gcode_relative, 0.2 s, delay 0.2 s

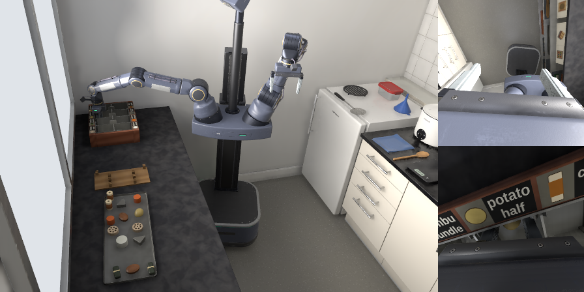R -9 -811 36, 0 1 -100, -100 -5 0, 41. L 428 208 517, 0 0 -100, 0 -100 0, 110. Base. Camera 2004 -88 1248, -83 1 -56, -2 100 5

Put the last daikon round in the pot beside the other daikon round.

T1 G91 G1 X0.2 Y-0.2 Z9.7 A0.0 B0.0 C0.0 S40.9
